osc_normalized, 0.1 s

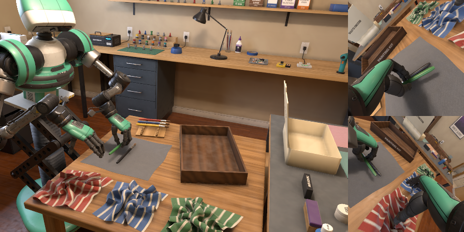R 464 -298 871, 0 1 -100, 94 34 1, 96, tips 15 -12 123, 21 106 124, 4 106 125, -13 107 122, -28 104 102. L 482 -75 787, 0 -1 -100, -100 2 0, 8, tips 15 -34 124, 23 -56 125, 6 -58 125, -10 -42 57, -22 -41 52. Base. Camera 1040 -1003 1425, -29 86 -42, 94 34 4

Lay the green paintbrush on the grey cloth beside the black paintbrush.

[0.000, 0.000, 0.000, 0.000, 0.000, 0.000, -1.00, 0.000, 0.000, 0.000, 0.000, 0.000, 0.000, 0.000, 0.000, 0.000, 0.000, 0.000, 0.000, 0.000, 0.000, 0.000, -0.001, -0.001, -0.036, 0.000, 0.000, 0.006, 1.00, 0.000, 0.000, 0.000, 0.000, 0.000, 0.000, 0.000, 0.000, 0.000, 0.000, 0.000, 0.000, 0.000, 0.000, 0.000, 0.000, 0.000, 0.000]
